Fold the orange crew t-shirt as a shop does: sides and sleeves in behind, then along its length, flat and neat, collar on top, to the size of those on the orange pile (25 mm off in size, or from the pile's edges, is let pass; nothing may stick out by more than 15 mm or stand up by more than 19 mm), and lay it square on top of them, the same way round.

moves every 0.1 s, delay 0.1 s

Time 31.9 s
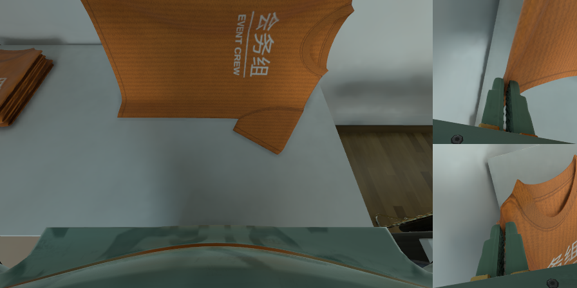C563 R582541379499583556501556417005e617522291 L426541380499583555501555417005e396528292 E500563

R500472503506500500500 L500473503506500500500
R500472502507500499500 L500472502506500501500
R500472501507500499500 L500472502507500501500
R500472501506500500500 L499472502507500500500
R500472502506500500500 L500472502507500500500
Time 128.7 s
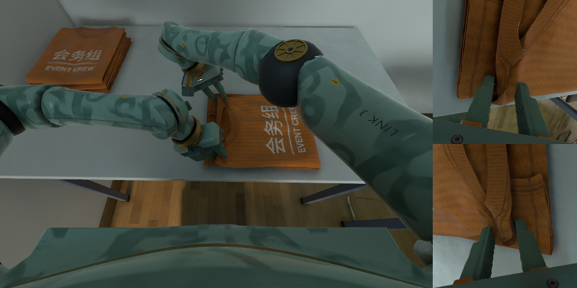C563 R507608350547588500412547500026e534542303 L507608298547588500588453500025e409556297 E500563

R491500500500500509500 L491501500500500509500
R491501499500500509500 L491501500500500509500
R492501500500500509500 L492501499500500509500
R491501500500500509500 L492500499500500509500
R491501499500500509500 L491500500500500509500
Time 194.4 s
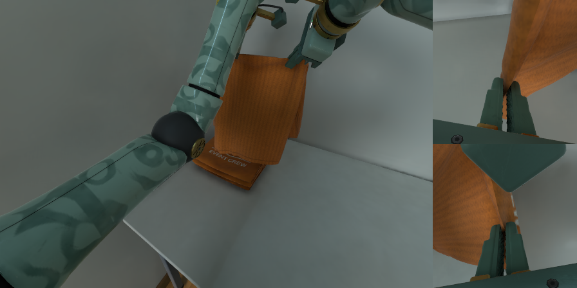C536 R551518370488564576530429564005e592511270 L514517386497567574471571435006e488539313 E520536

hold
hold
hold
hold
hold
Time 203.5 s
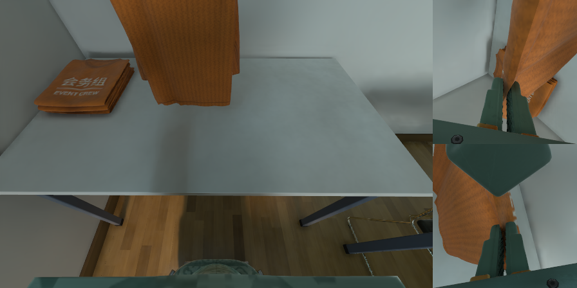C555 R503515362461568562504434575005e586504299 L462514363469571563496566425006e420498293 E500554

R504503473496499500500 L504503471496499501500
R503503473497499500500 L504504471496499500500
R504504473497499500500 L503504471496498500500
R504504473496498500500 L504503471496498500500
R504504473496498500500 L504503471496499500500
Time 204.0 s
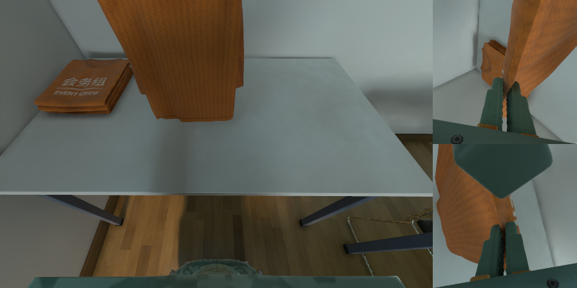C555 R505517348459571557502438579005e592504297 L464516349467574558498561421006e418491288 E500554

R503504473496499500500 L504503471496499500500
R503503474497499500500 L503503472497499500500
R503504477496499500500 L503504475496499500500
R502505480496499500500 L502505479496499500500
R501506482496500500500 L501505482496499500500
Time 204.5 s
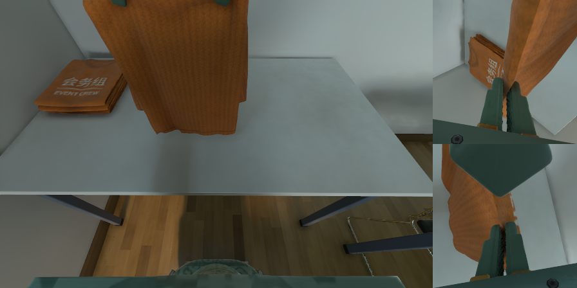C555 R506519336458575552501443583005e596504295 L466519335466578553499556417006e417485282 E500554

R501506483496500500500 L501505482496500500500
R502505482496500500500 L502505482495500500500
R502505482496499500500 L502505482495499500500
R502505482495499500500 L502505482496499500500
R501506483495500500500 L501505481496500500500
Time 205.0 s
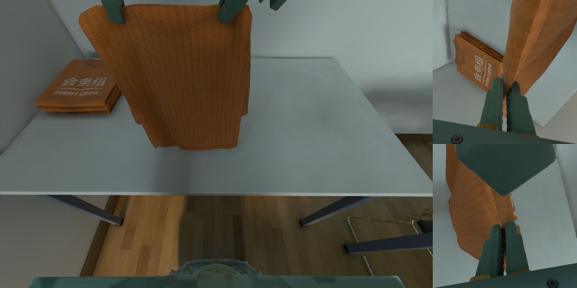C555 R507522327458578546500449586005e598505294 L467522326466581547500550413006e417482279 E500554

R501505482496500500500 L501505481496500500500
R501505482496500500500 L501505482496500500500
R502505482496499500500 L502505482496499500500
R502506483496499500500 L502505482495499500500e501498498
R502505482496499500500 L502505482495500500500
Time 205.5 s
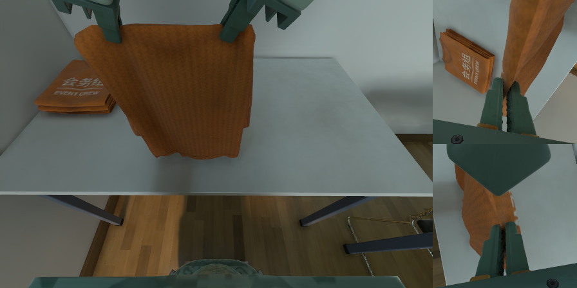C555 R508525318457581540500456590005e600506294 L468525317466584542500544410006e417479276 E500554

R501505482496500499500e503498498 L501506482496500500500
R501505482496500499500e501497498 L501505482496499500500
R501505483496500500500 L501505483496499500500
R501503490497500500500 L501503489
hold
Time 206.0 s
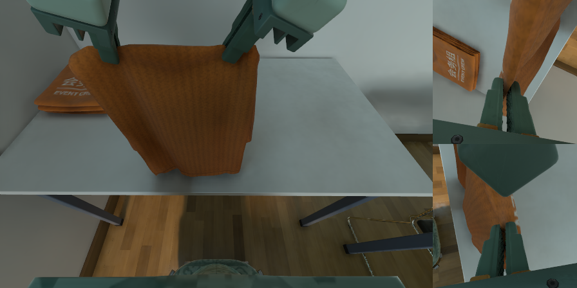C555 R509528309457584535500462592005e601505294 L469528308465587535501538407006e417478275 E500554

hold
L500499500
hold
hold
R501500499
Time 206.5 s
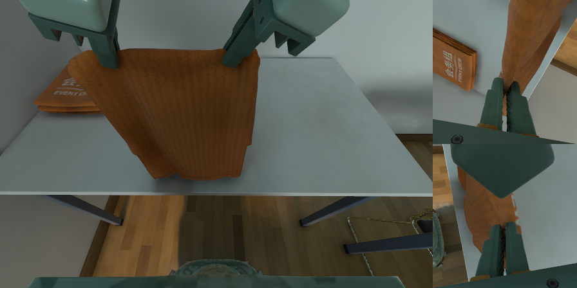C555 R509528309458584534499462593005e601505294 L469528308465587535501538407006e417478275 E500554

L501499500
hold
hold
hold
hold
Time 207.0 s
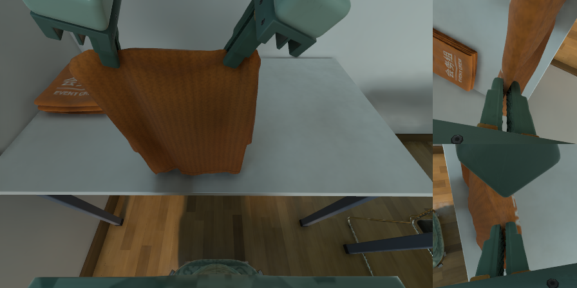C555 R509529309458584534499462593005e601505293 L469528308465587535501538407006e417478275 E500554

hold
hold
hold
hold
hold
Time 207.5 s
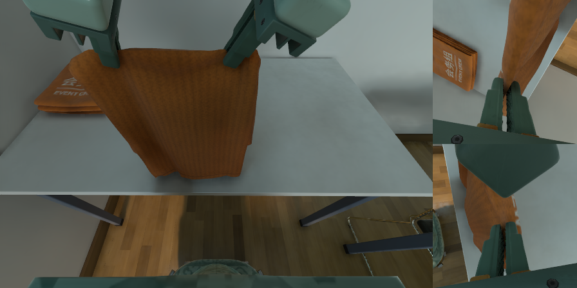C555 R509529309458584534499462593005e601505294 L469528308465587535501538407006e417478275 E500554

hold
hold
hold
hold
hold
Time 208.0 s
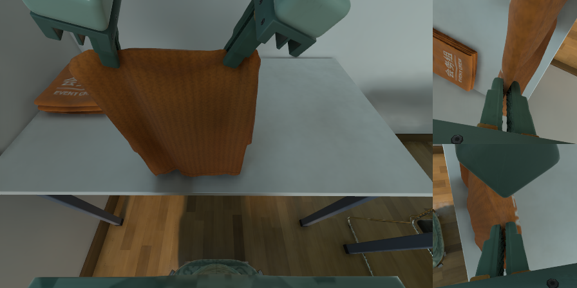C555 R509529309458584534499462593005e601505294 L469528308465587535501538407006e417478275 E500554

hold
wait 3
B496500500
B485500500
B470499500
B456499500
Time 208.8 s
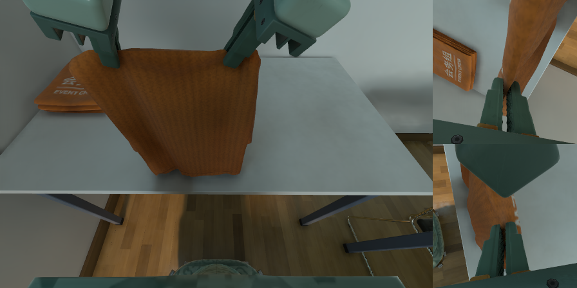C555 R509529309458584533499463593005e601505290 L469528308465587534501537407006e418477271 E500554

B448500500
B447500500
B454500500
B466500500
B482500500
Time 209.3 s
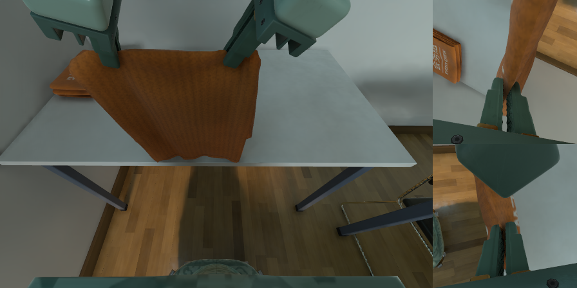C555 R509528309458584534499462592005e601506293 L469528308465587535501538407006e417478274 E500555

hold
hold
hold
hold
hold
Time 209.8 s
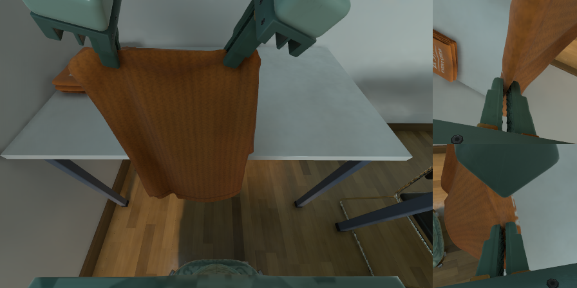C555 R509529309458584534499462593005e601505293 L469528308465587535501538407006e417478275 E500554

L500500500
hold
hold
hold
hold
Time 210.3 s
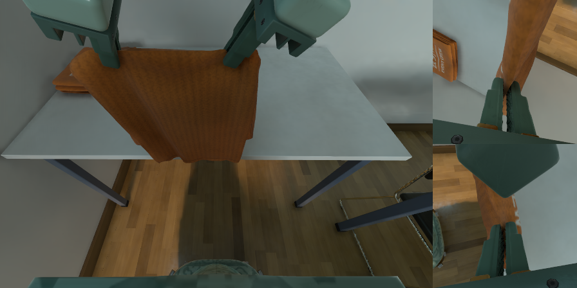C555 R509529309458584534499462593005e601505294 L469528308465587535501538407006e417478275 E500554

R500508500 L500508499
R500516500499499500500 L499516499
R500520499 L499520499499500500500
R500519499 L500520499
R500519499499500501500 L500520499499500500500
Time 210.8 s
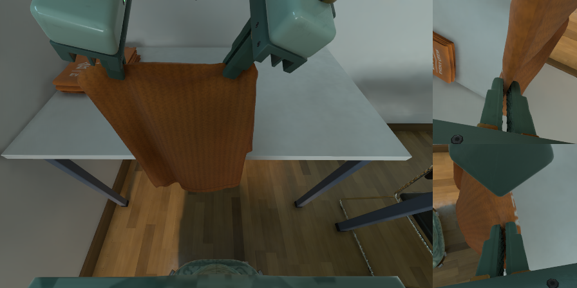C555 R509535309458584533498463593005e602510295 L469534308465587534501537407006e417481278 E500554

R500519499 L500520499
R500520500 L500519499
R500520499 L500519499
R500519499499500500500 L499519499499500500500
R500519498 L499520499
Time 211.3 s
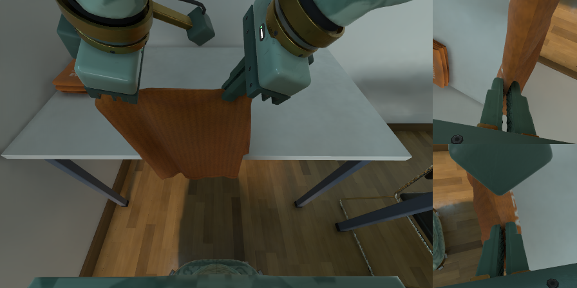C555 R509546309457584532499464593005e603516296 L469545308465587534501536407006e417485283 E500554

R500520499 L500520499
R499520499 L500520499e500513511
R500519499499500500500 L500519499499500500500e500515512
R500520499 L499519499e500513510
R500519499 L500519499
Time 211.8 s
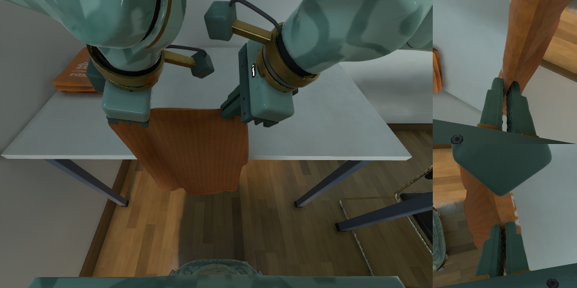C555 R509556309457585531499465594005e604523297 L469556308465588532501535406006e418492288 E500554

R500518499 L500518499
R500511499 L500511499499500500500
L500504499
hold
hold
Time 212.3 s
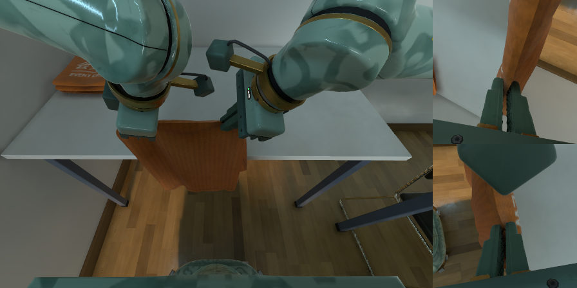C555 R509562309457585531499465594005e604526298 L469562308465588531501534406006e418494290 E500554

hold
hold
R499499500 L499499499
hold
hold
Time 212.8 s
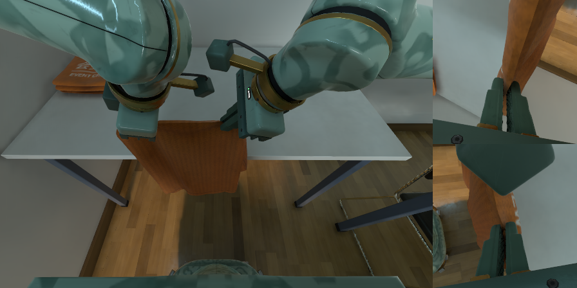C555 R508562309457585531499465594005e604526298 L468562308465588531501534406006e418494290 E500554

hold
hold
hold
hold
hold
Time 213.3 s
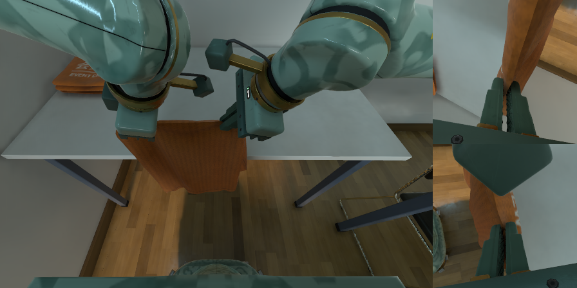C555 R508562309457585531499465594005e604526298 L468562308465588531501534406006e418494290 E500554

hold
hold
hold
B501500500
B503500500
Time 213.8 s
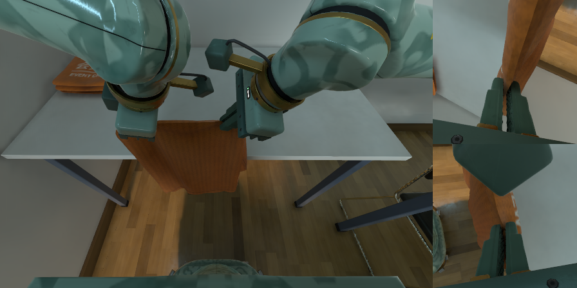C555 R508562309457585531499465594005e604526298 L468562308465588532501534406006e418494290 E500554

B507500500
R500500500499500500500 B510500500
B512500500
B515501500
B518501500
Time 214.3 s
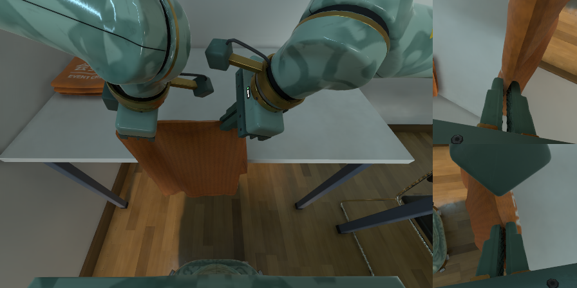C555 R508562309457585530499466594005e604526299 L468562308465588531501534406006e418494291 E500554

B520501500
B521500500
B523500499
B525501499
B525501500
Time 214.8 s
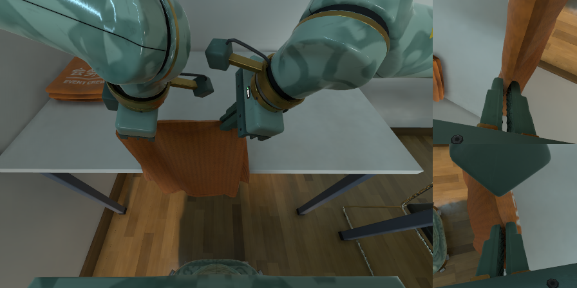C555 R508562309457585530499466594005e603526299 L468562308465588532501534406006e418494292 E500554

B526501500
B526500500
L500499500 B526500500
B526501500
B525501500
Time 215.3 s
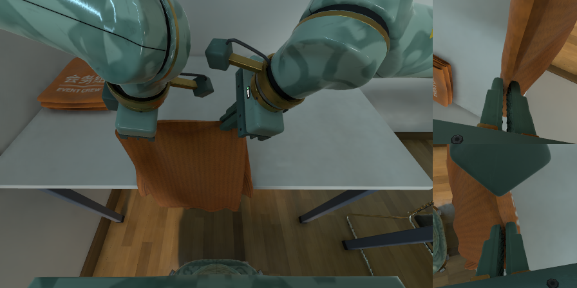C555 R508562309457585530499466594005e603526299 L468562308465588531501534406006e418494292 E500554

B524501500
B523500500
B521500499
B519500499
B516501500
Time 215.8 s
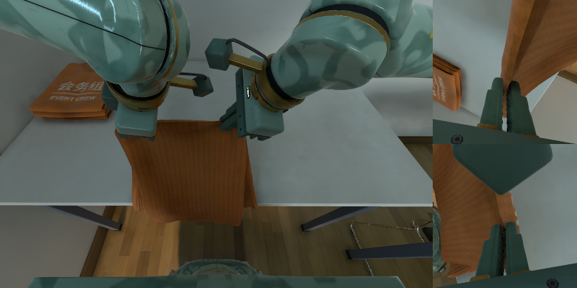C555 R508562309457585530499466594005e604526299 L468562308465588531501534406006e418494291 E500554

B514501500
B511500500
B508500500
B505500500
hold
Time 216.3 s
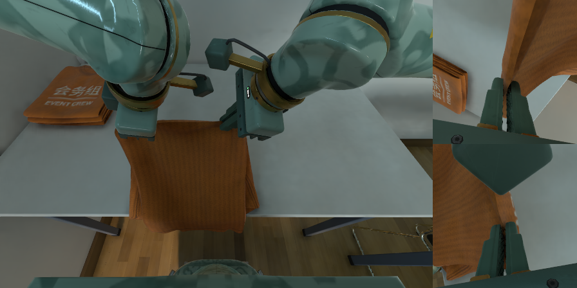C555 R508562309457585530499466594005e604526298 L468562308465588531501534406006e418494290 E500554

hold
hold
hold
R500501501 L500501501
R500507508499500500500 L500507507499500500500
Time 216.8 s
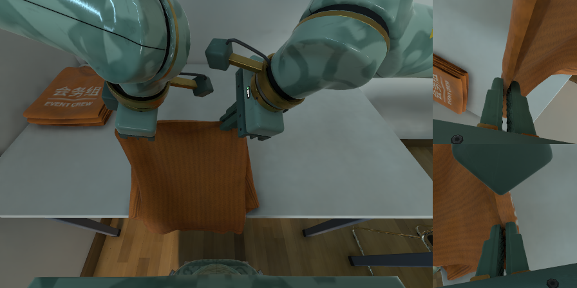C555 R508562309457585530499466594005e604526298 L468562308465588531501534406006e418495290 E500554

R501513515498500499500 L501514514
R502517519 L501517518498500500500
R501517519498500500500 L501518519498500500500
R501518518 L500517518498500500500
R501517519498500500500 L501517518498500500500
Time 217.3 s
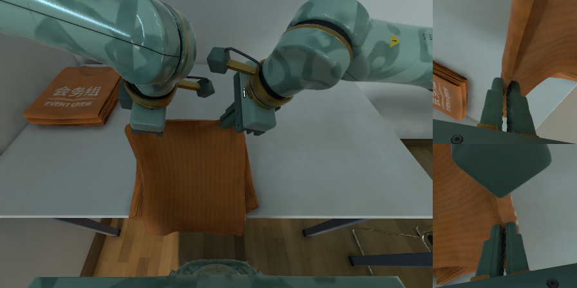C555 R509570317457586527498469595005e604532298 L469570316465589528501531405006e418503295 E500554

R501517519497501500500 L501517519498500499500
R501517519 L501518519498500499500
R501517518498500500500 L501518519498500500500
R501517518498500500500 L501517518498501500500
R501517518498500500500 L501516517498501500500
